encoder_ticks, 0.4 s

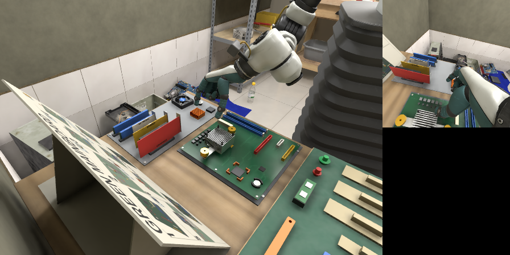R joints -10 22 107 -21 -97 129, 327 -461 80, 39 -17 -90, -47 -88 -4, 50, tips 15 3 124, 15 91 126, 7 44 74, -10 40 66, -21 39 60. Torso joints 440. Base. Camera 848 -298 441, -72 -29 -62, -38 92 1
1930,2295,3269,1814,948,3514,50,15,3,124,15,91,126,7,44,74,-10,40,66,-21,39,60,440,0,0,2048

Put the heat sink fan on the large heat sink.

1980,2305,3184,1805,922,3513,50,15,3,124,15,90,126,7,43,73,-10,40,66,-21,39,60,440,0,0,2048
